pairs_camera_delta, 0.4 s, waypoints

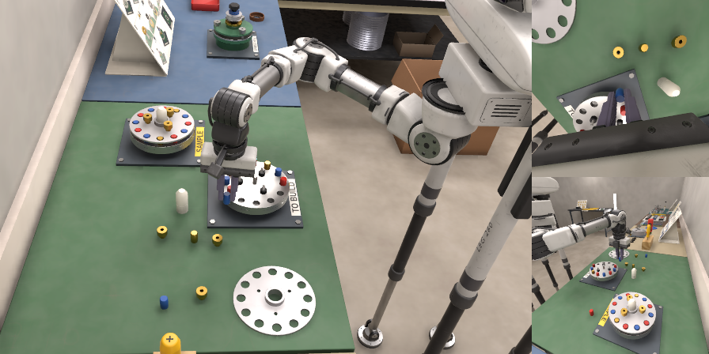R -84 37 1137, -9 75 65, -99 -10 -2, 15. Base. Camera 1729, 8 -75 -65

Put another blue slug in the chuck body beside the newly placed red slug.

position x=+31 y=-11 z=+29 rotation rx=+0.6 ry=-3.8 rz=-4.1 grip=-14 | base forward=+0 left=+0 turn_left=+0.0
